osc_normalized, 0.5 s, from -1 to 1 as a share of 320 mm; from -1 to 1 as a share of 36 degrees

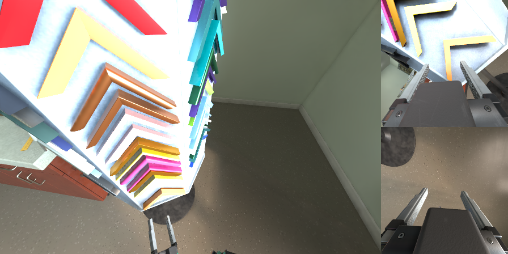R 326 -82 737, 0 0 -100, 0 -100 0, 80. L 285 211 948, 57 82 0, 58 -41 -71, 75. Base. Camera 266 44 1634, 56 38 -73, 56 -83 0

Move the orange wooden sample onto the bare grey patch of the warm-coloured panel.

[0.000, 0.000, 0.000, 0.000, 0.000, 0.000, -1.00, -0.001, -0.003, 0.001, 0.000, 0.000, 0.000, -1.00, 0.000, 0.000, 0.000]
